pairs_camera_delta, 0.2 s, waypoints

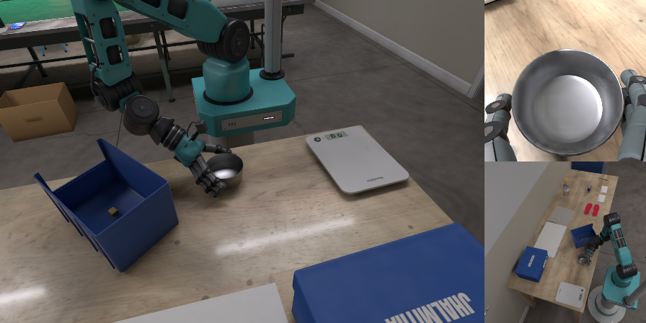R -43 23 695, 81 55 20, -25 64 -73, 105, tips 0 -61 122, 19 59 123, 0 59 123, -19 59 123. Camera 1360, -5 -75 -66

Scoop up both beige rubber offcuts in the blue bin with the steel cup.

position x=+0 y=+1 z=+1 rotation rx=+0.8 ry=+0.1 rz=-0.1 grip=-15 thumb thumb_x=+0 thumb_y=+7 thumb_z=+0 index index_x=+0 index_y=-8 index_z=+0 middle middle_x=+0 middle_y=-8 middle_z=+0 ring ring_x=+0 ring_y=-8 ring_z=+0
